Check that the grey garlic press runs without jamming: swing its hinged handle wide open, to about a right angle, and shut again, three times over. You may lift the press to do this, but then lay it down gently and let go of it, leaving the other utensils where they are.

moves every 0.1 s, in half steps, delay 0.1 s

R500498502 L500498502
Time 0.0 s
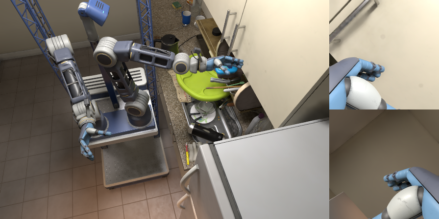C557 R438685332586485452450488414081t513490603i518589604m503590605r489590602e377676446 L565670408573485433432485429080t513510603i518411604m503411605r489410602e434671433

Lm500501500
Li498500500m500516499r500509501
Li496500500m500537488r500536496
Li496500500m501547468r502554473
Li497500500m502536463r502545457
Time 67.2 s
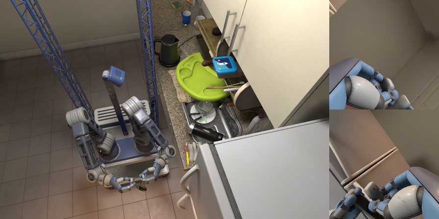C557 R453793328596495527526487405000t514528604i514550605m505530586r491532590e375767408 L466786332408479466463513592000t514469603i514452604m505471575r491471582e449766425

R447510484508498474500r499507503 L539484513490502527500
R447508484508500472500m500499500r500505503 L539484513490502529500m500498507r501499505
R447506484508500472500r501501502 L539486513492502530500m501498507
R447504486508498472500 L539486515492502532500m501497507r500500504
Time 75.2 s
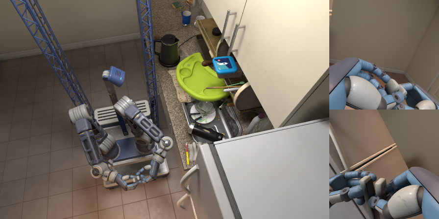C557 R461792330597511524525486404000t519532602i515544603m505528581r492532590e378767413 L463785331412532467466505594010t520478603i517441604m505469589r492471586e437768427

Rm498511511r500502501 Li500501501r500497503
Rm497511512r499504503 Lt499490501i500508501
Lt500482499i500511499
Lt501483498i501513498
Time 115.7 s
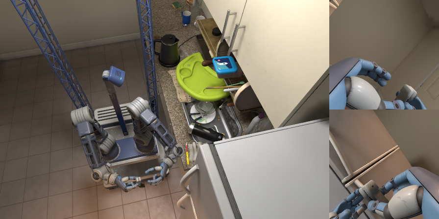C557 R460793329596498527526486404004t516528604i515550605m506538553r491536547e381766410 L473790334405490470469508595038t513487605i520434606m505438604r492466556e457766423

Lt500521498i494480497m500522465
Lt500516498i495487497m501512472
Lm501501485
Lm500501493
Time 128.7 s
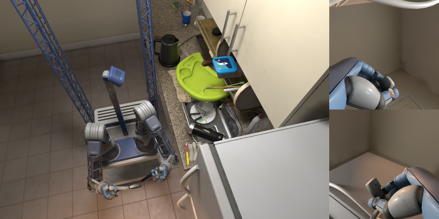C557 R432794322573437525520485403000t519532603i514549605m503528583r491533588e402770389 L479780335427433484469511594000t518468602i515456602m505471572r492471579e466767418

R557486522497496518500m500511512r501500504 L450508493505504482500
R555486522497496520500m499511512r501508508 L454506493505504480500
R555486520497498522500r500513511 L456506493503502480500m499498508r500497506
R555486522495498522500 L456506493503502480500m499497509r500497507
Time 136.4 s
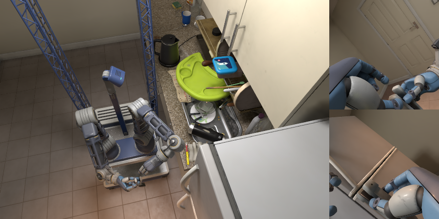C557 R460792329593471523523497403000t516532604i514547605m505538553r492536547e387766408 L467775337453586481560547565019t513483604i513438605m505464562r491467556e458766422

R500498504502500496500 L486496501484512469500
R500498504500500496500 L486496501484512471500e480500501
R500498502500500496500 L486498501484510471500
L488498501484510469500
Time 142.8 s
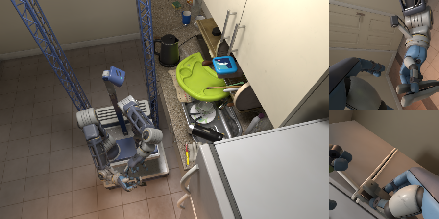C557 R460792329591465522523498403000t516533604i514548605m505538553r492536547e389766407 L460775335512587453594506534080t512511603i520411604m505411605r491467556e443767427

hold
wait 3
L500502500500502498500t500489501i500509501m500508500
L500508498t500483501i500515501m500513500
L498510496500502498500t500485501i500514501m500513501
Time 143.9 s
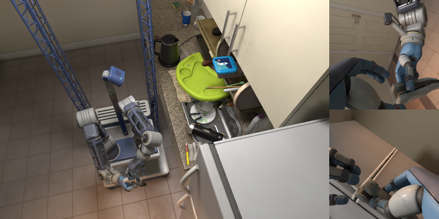C557 R460792329591465522523498403000t516533604i514548605m505538553r492536547e389766407 L460779333513587453595502531048t512491604i520430605m505430605r491467556e444767427

L500514494t501485498i500507499m500505499r500499498
L502514494500502498500t500496500i500502500m500503500r500499499
L502514494t500503500m500501500
Rt502526487 L500510496
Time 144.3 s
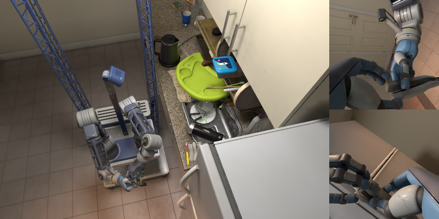C557 R460792329591465522523498403000t516533604i514548605m505538553r492536547e389766407 L460782331514587453595500530036t513483604i520434605m505434605r491466555e444767426

L500508496r500500501
L500508498
L500506498
L500502500
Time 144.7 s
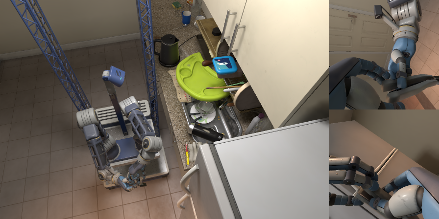C557 R460792329591465522523498403000t516533604i514548605m505538553r492536547e389766407 L461785330514587453595500530044t512489604i520433605m505432605r491466556e445767426

hold
hold
Lt500495500i500505500m500505500
L500500504
Lt500495500i500505500m500505500
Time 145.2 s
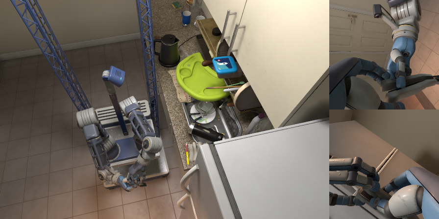C557 R460792329591465522523498403000t516533604i514548605m505538553r492536547e389766407 L461785330514587453595500530040t513487604i520435606m505435605r491466556e445767426

Lt500496500i500505500m500505500
Lt500496500i500501500m500502500
Lt500493499i500504499m500503499
Lt502476493i499512497m500511496r500500498
Lt504463485i498520494m500518493
R498498502t501520491i503481491 Lt505460482i497522493m499520492r500500497
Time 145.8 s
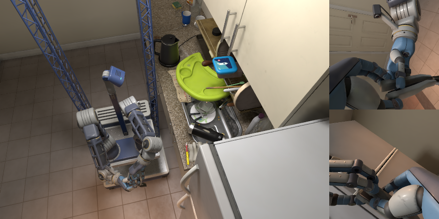C557 R460792329591465522523498403000t516533604i514548605m505538553r492536547e389766407 L461785330514587453595500530031t513482604i520438605m505438605r491466555e445767426

Rt500507498i501493498 L500498502t505460481i497524492m499522491
Rt500499500i500501500 Lr500500498
Rt500497500i499502500 Lr500500498
Lr500500498
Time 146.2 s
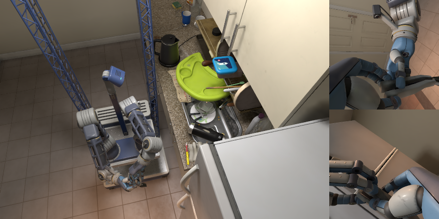C557 R460792329591465522523498403000t515531604i514550606m505538553r492536547e389766407 L461786330514587453595500530025t513478604i519441605m504441604r491466552e445767426

hold
R500498502t500502499 Lt504465482i498522492m500519492r500499498
Rt500503499i500496498
Ri500495498
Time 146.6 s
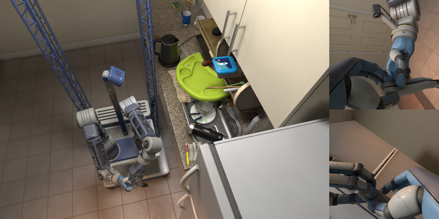C557 R460792329591465522523498403006t515528604i513553606m505538553r492536547e389766407 L461786330514587453595501530016t513474603i521445604m507445604r491465550e445767426

Rt500504499 Lt505466482i495519493m497518492r500499498
Rt498505499i501494499m500499509r500498508 Lt505470485i495515494m496516493
Rt499513496i502487496m500499507r500498507 Lt504474489i496513496m496513495r500499498
Rt501521492i504480492m500500503r500500503 Lt504476491i498513496m497512495
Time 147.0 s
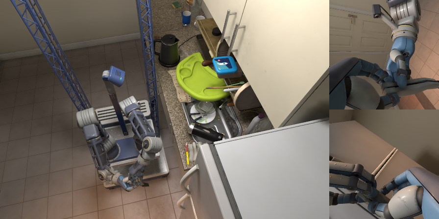C557 R460792329591465522523498403005t514527604i513553605m506536557r492534550e389766407 L461786330514587453595501530017t513475603i520445605m507445604r491464548e445767426

Rt501520492i504479491m500500498r500500498 Lt503478491i498512496
Rt501516494i502481493 Lt503479492m500511496
Rt500513495i499482493m500500497r500500498 Lt503480493i498511497m500510497
Rt500513495i500484494r500500498 Lt503479492i498512496m500510496
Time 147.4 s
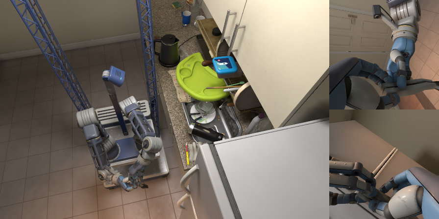C557 R460792329591465522523498403003t515529604i515553606m506536557r492534550e389766407 L461785330514587453595501530017t513475604i520445605m505445604r491464547e445767426

Rt500514495i501483493m500500498 L500498502t502483494i499509497m499508497
Rt502521491i503476489m500501498r500501498 Lt500494498i500503499m500503499
Rt502523490i504475489 Lt500501500i500499500m500499500
Lt500503500i500497500m500497500
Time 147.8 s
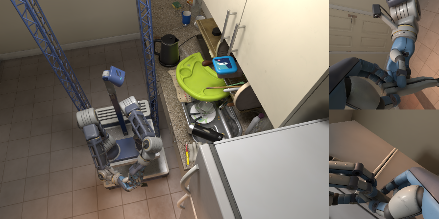C557 R460792329591465522523498403003t514529604i513552605m506537554r492535548e389766407 L461786330514587453595501530019t513476604i520444605m505445605r491464547e445767426

Rr500501499 Lt500505500i500495500m500495500
Lt500509500i500491500m500491500r500501504
Lt500507500i500494500m500494500r500502505
Li500497500r500502506
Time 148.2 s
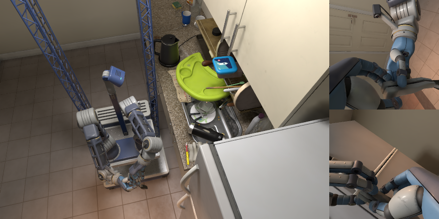C557 R460792329591465522523498403003t514529604i514552605m506538553r492536547e389766407 L461785330514587453595500530032t513483604i520437605m505438605r491464549e445767426

Lr500501504
Lr500501503
Rt504523490m500500499 L500496504r500500502
L497480512
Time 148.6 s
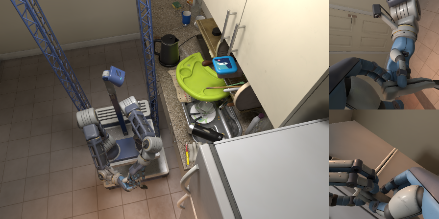C557 R460792329591465522523498403003t514529604i514552605m506538553r492536547e389766407 L461785330514587453595500530036t513485604i520436605m505436605r491466554e445767426

L495464520
L496460524505498508500
L503466522509494519500
L511482513512492525500
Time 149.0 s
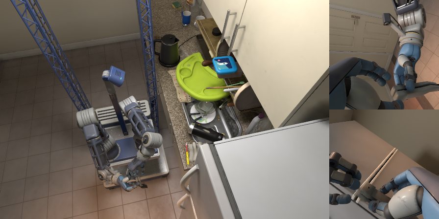C557 R460792329591465522523498403003t515529604i514551605m506538552r492536547e389766407 L460779334511589456595504531037t513485604i520436605m505436605r491466555e445767426

L514496507514490529500
L516502503514488531500
L516504503514488531500
L518504503516490531500
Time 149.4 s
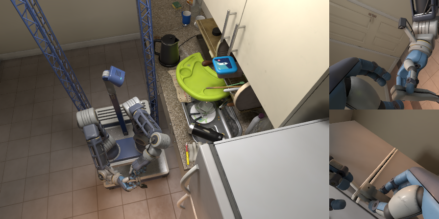C557 R460792329591465522523498403003t515529604i514551605m506538552r492536547e389766407 L463778335494594465589521540037t513485604i520436605m505436605r491466555e450766424

R500498502 L518504503516490531500
R500498502498500502500 L516504503514490531500
Rt504524489 L516504503514490531500
R498498502498500504500 L518504503514488531500
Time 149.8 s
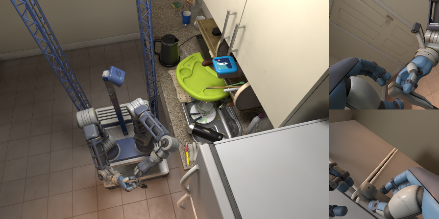C557 R460792329591466522523497403003t515529604i514551605m506538552r492536547e389766407 L466779336474593475579536550037t513485604i520436605m505436605r491466555e455766422

R500498502498498504500 L516506503514488531500
R500498502496498502500 L516506505516490531500
R500498502496500502500 L518506505516490531500
R498498502496500504500 L516506503514490529500
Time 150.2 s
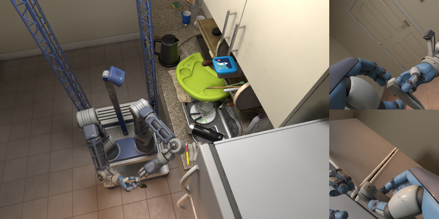C557 R460792329592468524524496403003t516529604i514552605m506538552r492536547e389766407 L469781336454587482564547561037t513485604i520436605m505436605r491466555e460766421

R498498504498500504500 L514506503514490529500
R500500502498500504500 L512506503514488531500
R500498502496500504500 L510506503514488531500
R498498502496500504500 L506508500516490531500
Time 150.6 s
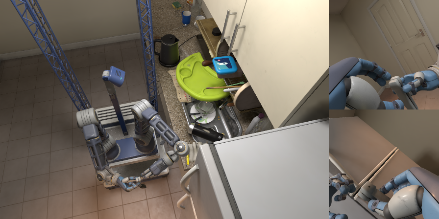C557 R460793329593472525524494403003t516529604i514552605m506538552r492536547e389766407 L472782337436576486547552571037t513485604i520436605m505436605r491466555e463766420

R498498502496500504500 L504510498516490531500
R500498502496498506500 L504510498514490531500
R500498502496498506500 L504508500514488531500
R498498502496500504500 L502508500514488531500
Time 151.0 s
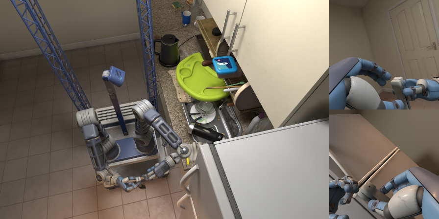C557 R460793329593476526525492403003t516529604i514552605m506538552r492536547e389766407 L472784336420559489528553580037t513485604i520436605m505436605r491466555e464767420

R498498502496500504500 L502510498514490529500
R498498502496500504500 L502510498516490529500
R500498502496500502500 L502510500516490531500
R500498504496500502500 L502510500514488531500
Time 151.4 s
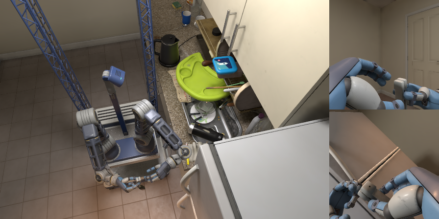C557 R460793329594479527525490404003t516529604i514552605m506538552r492536547e389766407 L473786335410541488509547588037t513485604i520436605m505436605r491466555e464767420

R500498504498500504500 L502510500514488531500
R498498502498500504500 L500510500514490531500
R498498502496500502500 L500510500514490529500
R500498502496500502500 L500508500514490529500
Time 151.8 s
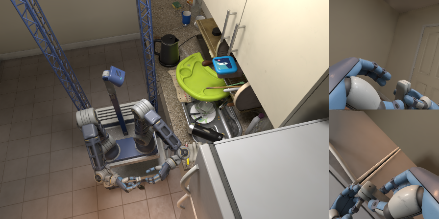C557 R460793329595482527525488404003t516529604i514552605m506538552r492536547e388766408 L473788334403520483491537592037t513485604i520436605m505436605r491466555e463766421

R500498502498500502500 L502508502514488531500
R500498502498498502500 L502510502514488531500
R498498502498498502500 L500510500514490529500
R498498502498500502500 L500508500512492525500
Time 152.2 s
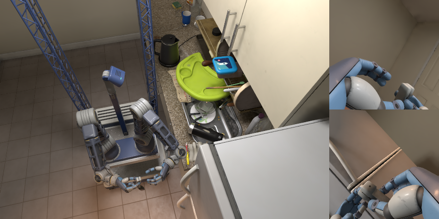C557 R460793329595484528526487404003t516529604i514552605m506538552r492536547e389766407 L473789334403499476476523594037t513485604i520436605m505436605r491466555e460766421

R500498502498500502500 L500506502510492523500
R500498502498500502500 L500504502509494519500
L498502502507496513500
L498500502504498506500
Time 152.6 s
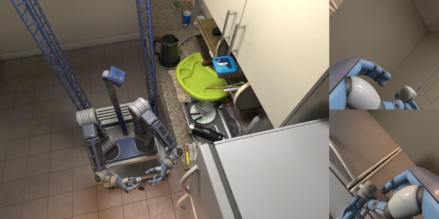C557 R460794329595486528526486405003t516529604i514552605m506538552r492536547e389766407 L474791333406486470469511594037t513485604i520436605m505436605r491466555e458766422

hold
hold
L500498502t500500501i500499501m500501500
Lt500506502i499493502m499509496
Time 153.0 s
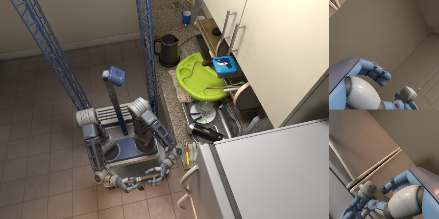C557 R460794329595486528526486405003t516529604i514552605m506538552r492536547e389766407 L473791333406484469468509594037t513485604i520436605m505436605r491466555e458766422

Lt500515502i496484501m499522482
Lt500521499i496479498m500524469
Lt500519497i495483497m500517466
Li496490497m501505479
